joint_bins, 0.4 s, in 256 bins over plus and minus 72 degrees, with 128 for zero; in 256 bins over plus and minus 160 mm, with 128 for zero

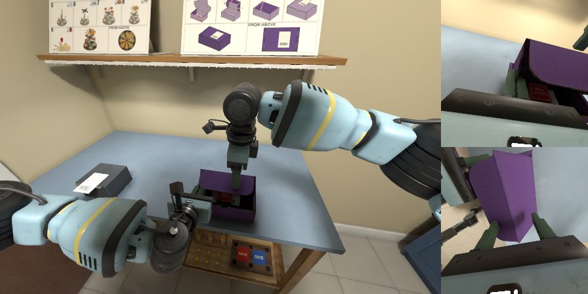R joints 131 18 -86 87 94 -96 -10, 548 -49 161, 6 0 -100, 98 -19 6, 71. L joints 115 30 -109 124 -7 -83 103, 566 60 87, 95 -19 -24, -20 -98 0, 2. Torso joints 308. Base. Camera 233 0 467, 83 0 -56, 0 -100 0

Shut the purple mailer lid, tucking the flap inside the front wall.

128 130 124 136 120 133 133 73 128 128 128 128 128 128 128 1 127 128 128 128
